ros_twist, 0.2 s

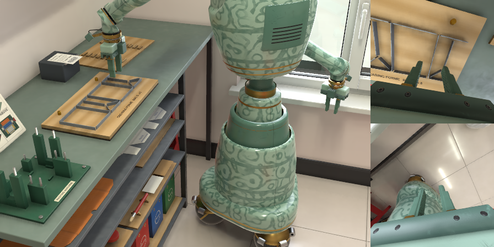R 3 -377 549, 1 1 -100, -87 -50 -1, 30. L 82 568 883, -1 -1 -100, 76 -65 0, 44. Base. Camera -1539 921 1652, 80 -31 -52, -37 -93 -2

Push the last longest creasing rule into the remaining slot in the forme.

right_twist: {linear: {x: 0.000, y: 0.000, z: 0.000}, angular: {x: 0.00, y: 0.00, z: 0.00}}
right_gripper: {position: 0.030}
left_twist: {linear: {x: -0.001, y: -0.005, z: 0.159}, angular: {x: 0.00, y: 0.00, z: 0.00}}
left_gripper: {position: 0.054}
cmd_vel: {linear: {x: 0.000, y: 0.000}, angular: {z: 0.00}}
